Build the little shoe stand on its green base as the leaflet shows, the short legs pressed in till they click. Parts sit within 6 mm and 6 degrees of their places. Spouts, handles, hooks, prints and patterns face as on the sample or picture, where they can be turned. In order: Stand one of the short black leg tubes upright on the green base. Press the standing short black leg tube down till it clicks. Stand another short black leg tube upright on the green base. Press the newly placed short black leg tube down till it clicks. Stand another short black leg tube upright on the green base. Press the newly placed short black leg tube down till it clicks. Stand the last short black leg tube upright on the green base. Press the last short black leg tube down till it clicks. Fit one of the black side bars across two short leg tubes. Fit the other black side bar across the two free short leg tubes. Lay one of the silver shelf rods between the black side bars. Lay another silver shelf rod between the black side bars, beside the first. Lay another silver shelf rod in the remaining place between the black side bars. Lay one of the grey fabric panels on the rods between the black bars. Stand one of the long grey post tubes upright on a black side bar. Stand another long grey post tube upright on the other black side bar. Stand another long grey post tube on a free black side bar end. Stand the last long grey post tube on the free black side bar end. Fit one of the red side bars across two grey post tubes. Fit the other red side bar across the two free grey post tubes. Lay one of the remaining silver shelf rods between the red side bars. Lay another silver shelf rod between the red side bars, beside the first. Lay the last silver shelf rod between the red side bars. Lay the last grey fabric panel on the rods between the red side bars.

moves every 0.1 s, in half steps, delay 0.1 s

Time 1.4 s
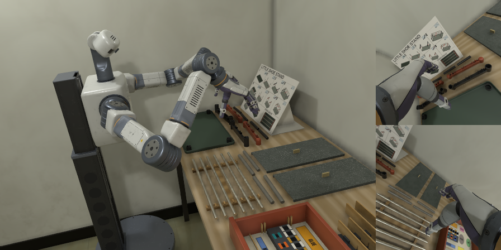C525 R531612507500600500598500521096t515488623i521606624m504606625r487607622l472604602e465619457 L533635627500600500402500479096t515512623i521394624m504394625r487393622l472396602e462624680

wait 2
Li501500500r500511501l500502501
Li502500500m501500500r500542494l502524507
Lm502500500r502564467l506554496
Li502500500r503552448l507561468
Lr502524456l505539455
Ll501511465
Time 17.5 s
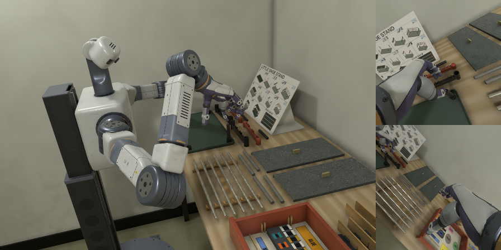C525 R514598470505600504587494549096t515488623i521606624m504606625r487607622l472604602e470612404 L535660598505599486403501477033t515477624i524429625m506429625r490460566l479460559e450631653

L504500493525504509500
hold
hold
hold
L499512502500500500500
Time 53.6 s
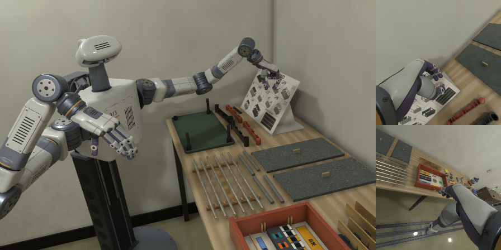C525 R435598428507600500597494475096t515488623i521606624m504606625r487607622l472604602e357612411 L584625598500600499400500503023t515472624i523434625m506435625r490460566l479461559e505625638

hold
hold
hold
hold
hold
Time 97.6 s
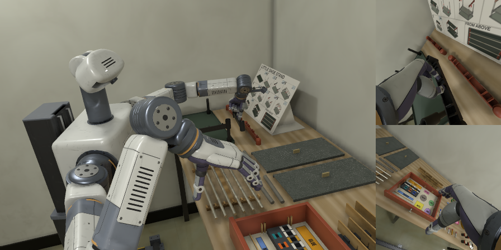C525 R507598380506600503597494524096t515488623i521606624m504606625r487607622l472604602e448612328 L546665616485598489500489401008t515469624i515437625m507456565r491460558l479460553e469617597

L472434596485550479500
L459450603489552480500r499499499
L450462607493550479500
L443472602497546481500
L434478602502544484500r500498499l500499500
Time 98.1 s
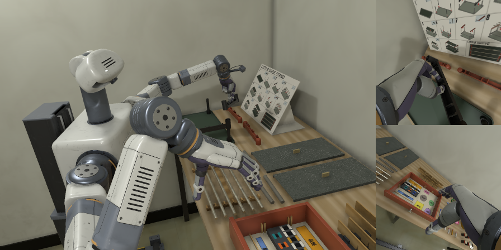C525 R507598380506600503597494524096t515488623i521606624m504606625r487607622l472604602e448612328 L538649639495598481457481412008t515469624i515437625m507455563r490458556l479459551e450612604

L428484596506542487500
L423486593508540488500
L418490585510538488500
L413494582513536491500
L410498577516536494500e460498503
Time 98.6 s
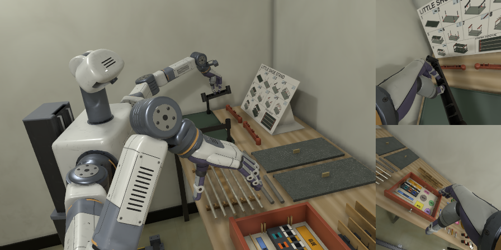C525 R507598380506600503597494524096t515488623i521606624m504606625r487607622l472604602e448612328 L520645663501599486427491432008t515469624i515437625m507455563r490457556l478458551e436610607

L408498572519536497500e464504503
Re499496498 L407504566521536500500
L402510562524536503500
L408520554526536505500
L420530542526534509500
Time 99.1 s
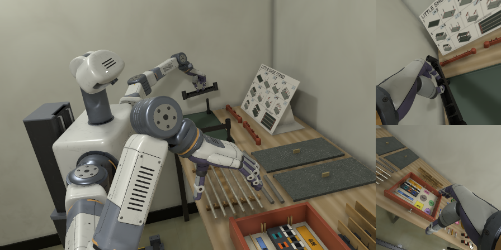C525 R507598380506600503597494524096t515488623i521606624m504606625r487607622l472604602e448612328 L497646681501600501410501456008t515469624i515437625m507455563r490457556l478458551e426609607

L445540526522530510500
L467544514520524510500
L484536504513514506500
L494524500507506504500
L500512500
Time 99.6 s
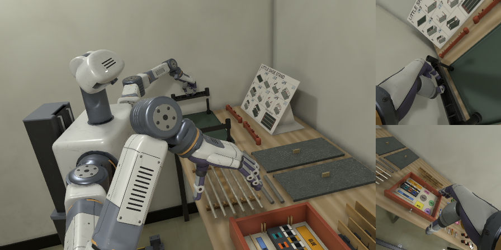C525 R507598380506600503597494524096t515488623i521606624m504606625r487607622l472604602e448612328 L484655688496598520402501478008t515469624i515437625m507455563r490457556l478458551e420610606

hold
hold
hold
hold
L499502502499502502500
L499506502
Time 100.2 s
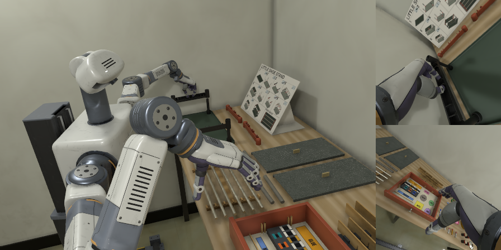C525 R507598380506600503597494524096t515488623i521606624m504606625r487607622l472604602e448612328 L484656688495598520402500479008t515469624i515437625m507455563r490457556l478458551e420610606

L499510502499500502500
L500512500
L500514500
L501514498
L500508500
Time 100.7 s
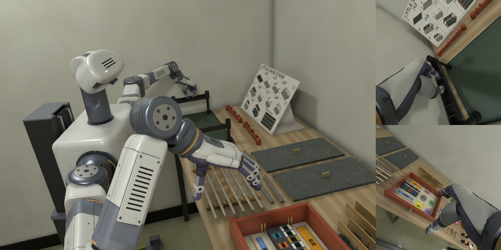C525 R507598380506600503597494524096t515488623i521606624m504606625r487607622l472604602e448612328 L484659688494598520402499479008t515469624i515437625m507455563r490457556l478458551e421610606

hold
L500502500
hold
hold
L500508500
L502514501
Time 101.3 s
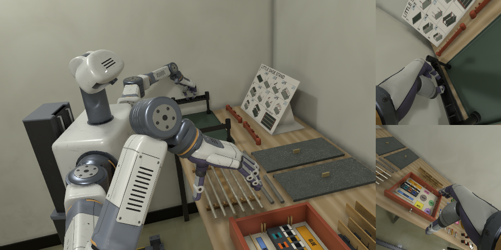C525 R507598380506600503597494524096t515488623i521606624m504606625r487607622l472604602e448612328 L484660688495598520402499479008t515469624i515437625m507455563r490457556l478458551e420610606

L502518501
L501516502
L500514500
L500512500
L500510500
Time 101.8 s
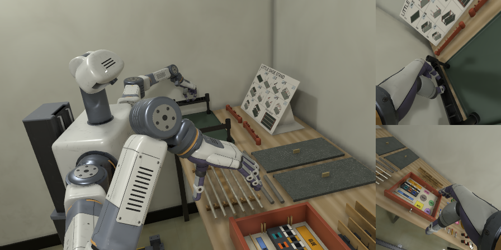C525 R507598380506600503597494524096t515488623i521606624m504606625r487607622l472604602e448612328 L484663688495598520402499479008t515469625i515437625m507455563r490457556l478458551e421611606

hold
hold
Lt500491498i501507498
L501500502t500497499i500502499
Lt500501500i500499500
L502498501t500503500i500497500
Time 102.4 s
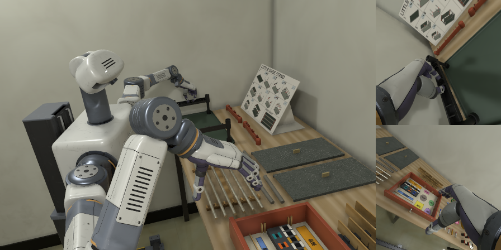C525 R507598380506600503597494524096t515488623i521606624m504606625r487607622l472604602e448612328 L484664688495598520402499479009t515470625i515437625m507455563r490457556l478458551e421611606

L500498500t500505500i500495500
Lt500507499i500493500m500501505r500502504l500502504
Li500495500m500501506l500501503
Lt500503500m500500506r500502507l501502506
Lm499500506r500500504l500500503
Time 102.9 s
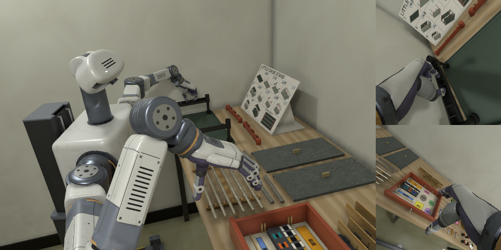C525 R507598380506600503597494524096t515488623i521606624m504606625r487607622l472604602e448612328 L484664688494598520402499479019t515477624i515430625m507456566r490458559l478460554e421611606

L500492500t500499500m499500505r500500504l500500503
L500476500t500499500m500501504l500500502
L500462500m500500502r500500502
L500456500r500500502
L500466500m500500501l501500501
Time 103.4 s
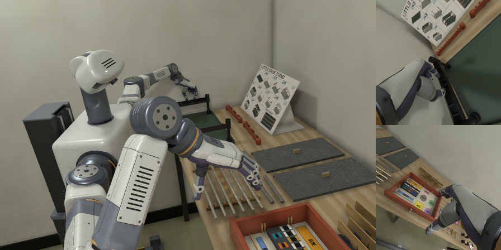C525 R507598380506600503597494524096t515488623i521606624m504606625r487607622l472604602e448612328 L484660688494598520402499479019t515477624i515429625m506457573r490459564l478460558e421610606

L500482500r500501501
Lr500501501l500501501
Ll500501501
L500500500
hold
Lt500504501i500495501m500500504
Lt500514502i502485502m499497521
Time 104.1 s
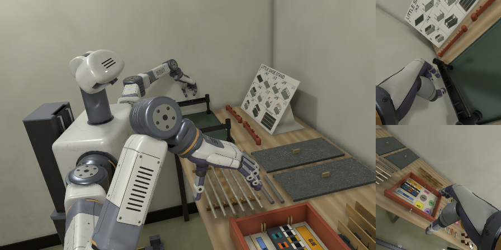C525 R507598380506600503597494524096t515488623i521606624m504606625r487607622l472604602e448612328 L484655688494598520402499479020t515478624i515428625m506457575r490460566l479461560e421610606

Lt500526501i505473501m498476542
Lt500529498i505472498m499445545
Lt500522497i507481497m501446529
Lm502459508
hold
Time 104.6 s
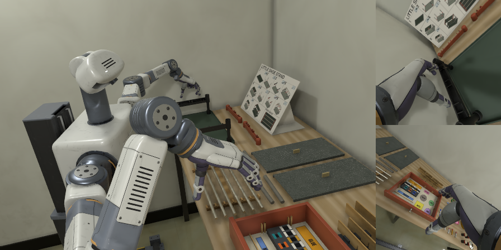C525 R507598380506600503597494524096t515488623i521606624m504606625r487607622l472604602e448612328 L484655688494598520402499479096t515511623i523395625m506401626r490460566l479461560e421610606

hold
L510492480499502502500t500495501i500505501m500507500e485506500
L522486458498504501500t500484501i500512501m500513500
L533486434496504501500t500484501i500513500m500513500
L536492421496502501500t500488500i500511500m500512500
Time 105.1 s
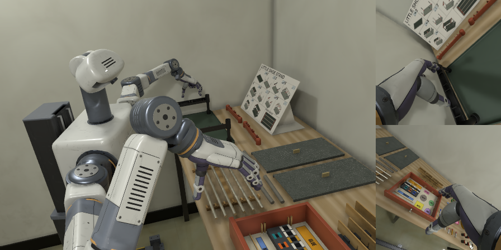C525 R507598380506600503597494524096t515488623i521606624m504606625r487607622l472604602e447612328 L487653681494598519402498481078t515499624i524406626m506406625r490460566l479461560e417610606

L541496403496502501500t500488500i500511500m500512500
L543498396496502501500t500486500i500513500m500512500
L541500389494502498500t500487500i500511500m500512500
L539502390494500498500t500489500i500512500m500512500
L531504394494498498500t500491500i500512500m500512500
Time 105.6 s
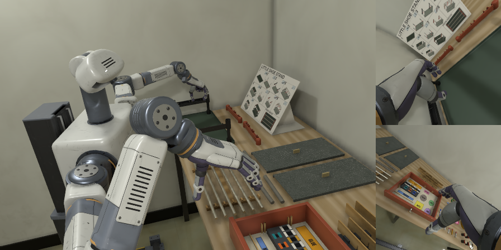C525 R507598380506600503597494524096t515488623i521606624m504606625r487607622l472604602e447612328 L498653656494599516402497482042t515481624i524423626m506425625r490460566l479461560e407607604

L528502404495498496500t500491500i500512500m500512500
L522502419t500492500i500506500m500505500
L516502436497498497500t500497500i500505500m500504500
L509502461i500501500m501500500
Lt501491497i499507498m500506498r500500499l500500499e496506499
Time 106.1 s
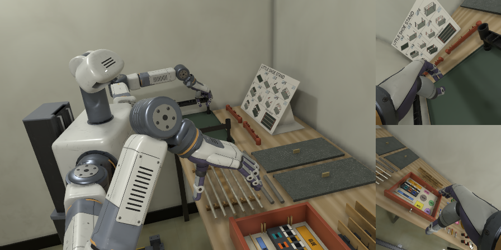C525 R507598380506600503597494524096t515488623i521606624m504606625r487607622l472604602e447612328 L503653637496599513402499480022t515472625i524435626m506435625r490460566l479461560e403604602

Lt500499500i500501500m500501500r499500500l501500500
Lt501489497i499506498m499505498r500500498l500499499
Lt502481494i499509497m499508497r500500497l501500497
Lt500502501i500498501m500498501r500500501l500500501 B501497500
Lt499509503i501494502r500500502l500500501 B504485501
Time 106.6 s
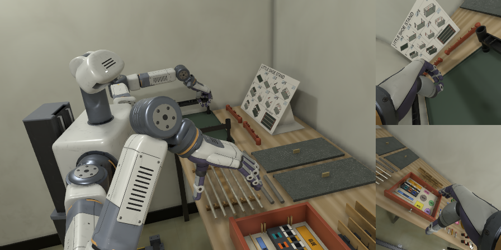C525 R507598380506600503597494524096t515488623i521606624m504606625r487607622l472604602e448612328 L503654637496599513402499480000t517457621i523443623m506442623r490460564l479461558e403605602

Lr500500502 B509469501
B512456502
B513452502
Lt500501500 B512456502
B509468501
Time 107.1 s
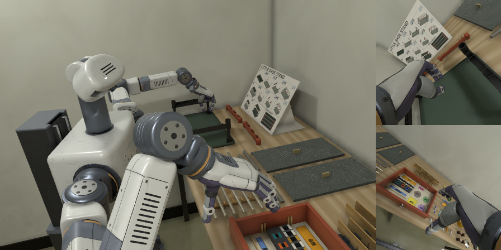C525 R513598358505600503597494524096t515488623i521606624m504606625r487607622l472604602e453612307 L507653615496599513402499480018t515470625i524436625m506436625r490460566l478461559e407605581

L497506510498500499500 B504486501
hold
hold
hold
L501498496
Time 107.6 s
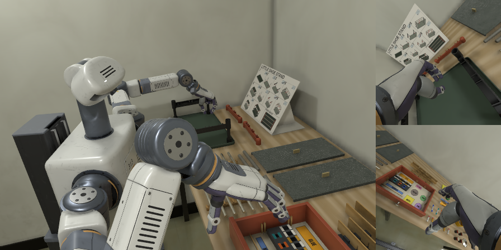C525 R513597357506600503597494525096t515488623i521606624m504606625r487607622l472604602e454612304 L507654614496599512402499479019t515470624i524436625m506436625r490460566l478461559e407605578

hold
hold
L499502502
hold
hold
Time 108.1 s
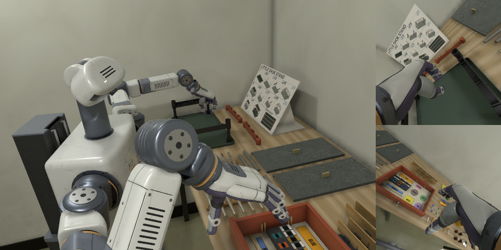C525 R513598356506600503597494525096t515488623i521606624m504606625r487607622l472604602e454612304 L507654613496599513402499479019t515470624i524436625m506436625r490460566l478461559e407605578

hold
L508498471
L518498443
L527506410498500499500
L534514391
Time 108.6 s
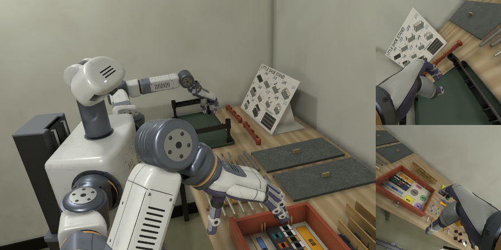C525 R513598356506600503597494525096t515488623i521606624m504606625r487607622l472604602e454612304 L509653606496599513402499479019t515470624i524436625m506436625r490460566l478461559e407605578

L538522378e525500507
L538526371498502501500e532510511
L537528367496502501500
L539528367494500498500
L536532369
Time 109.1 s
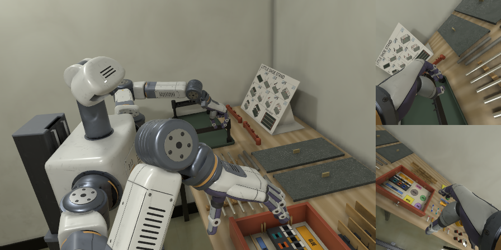C525 R513598356506600503597494525096t515488623i521606624m504606625r487607622l472604602e454612304 L520660572497599510402499480019t515470624i524436625m506436625r490460566l478461559e416606580

L536534369494500498500
L536536369
L536536371494500498500
L534538370494500498500
L533540374492500498500
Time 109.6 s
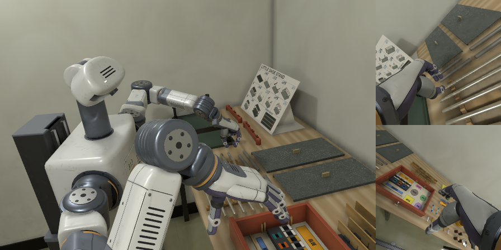C525 R513598356506600503597494525096t515488623i521606624m504606625r487607622l472604602e454612304 L529669540498600506402499480019t515470624i524436625m506436625r490460566l478461559e439611582

L530540384492502498500
L525540401494502498500
L518538426494500498500e572526480
L512534449494500498500
L507520473
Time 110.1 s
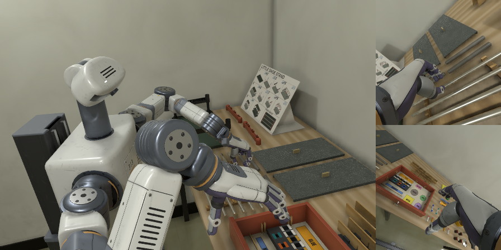C525 R513598356506600503597494525096t515488623i521606624m504606625r487607622l472604602e454612304 L534677518499600501402500480019t515470624i524436625m506436625r490460566l478461559e458618579

L501510490
hold
hold
hold
L499514502
L498526501
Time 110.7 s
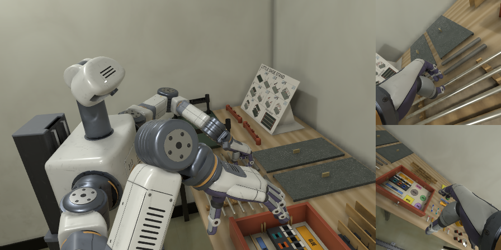C525 R513598356506600503597494525096t515488623i521606624m504606625r487607622l472604602e455612304 L535679516500600500402500481019t515470624i524436625m506436625r490460566l478461559e461620578

L498534501
L500532500
L500528500
L500518500
L500510500
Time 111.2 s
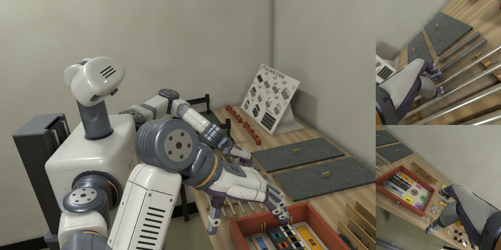C525 R513598356506600503597494525096t515488623i521606624m504606625r487607622l472604602e455612304 L535686516500600500402500481019t515470624i524436625m506436625r490460566l478461559e462622578

hold
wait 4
L501500498
hold
hold
hold
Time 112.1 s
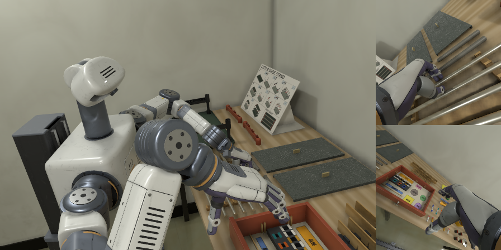C525 R513598356506600503597494525096t515488623i521606624m504606625r487607622l472604602e455612304 L535688516500600500402500481019t515470624i524436625m506436625r490460566l478461559e462622578

Lt500495500i500505500m500505500
hold
Lt500495500i500505500m500505500
Lt500495500i500506500m500505500
Lt499500500i500506500m500505500
Lt500497499i499502499m500501499
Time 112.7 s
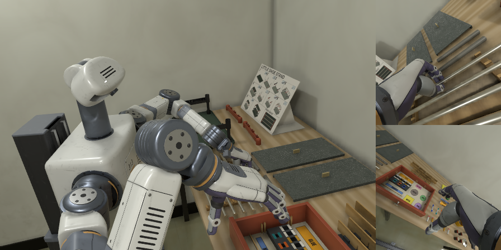C525 R513598356506600503597494525096t515488623i521606624m504606625r487607622l472604602e455612304 L535688516500600500402500481009t515466625i524442626m506442626r490460566l478461559e462622578

L500500500t501492497i499502498m500502498r500500498l500500499
Lt501486496i499503498m500503498r500500497l501500497
L500494500t501487496m500504498r500500497
L500482500i499506498m500505497r500500497l501499497
L499468502r500500497
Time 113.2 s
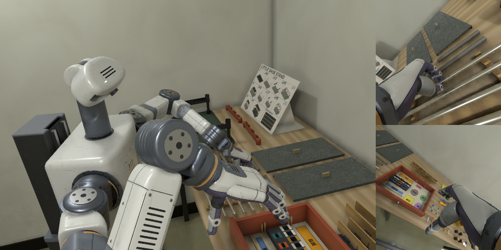C525 R513598356506600503597494525096t515488623i521606624m504606625r487607622l472604602e455612304 L535687516500600500402500481007t515464624i524442626m507441625r490460563l479461557e462622578

L498454506m499506498r500500497l500500498
L495440517502500501500m499506498r500500497l500500498
L494428536504500501500
L490426558506498502500r500499497l500499498
L487428577506498502500
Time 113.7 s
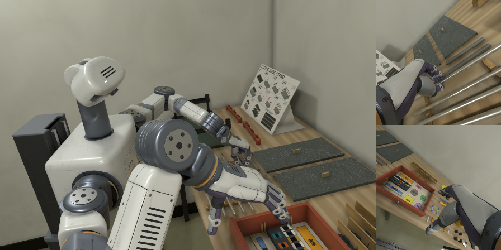C525 R513598356506600503597494525096t515488623i521606624m504606625r487607622l472604602e454612304 L534673521499600502402500481007t515464624i524442625m506442625r490460559l479460554e458618579

L483436591506500502500
L481444600506500502500r500499499l500499498
L481452607
L480458609504498501500
L482464611r499499499e421486501
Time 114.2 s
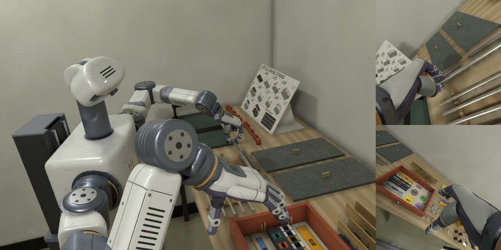C525 R513598356506600503597494525096t515488623i521606624m504606625r487607622l472604602e454612304 L529658547498600507402499480007t515464624i524442625m506442625r490459557l478458551e434609583

L480470609e431490495
L479472613502500501500e435494495
L479476614
L479478613
L481482615
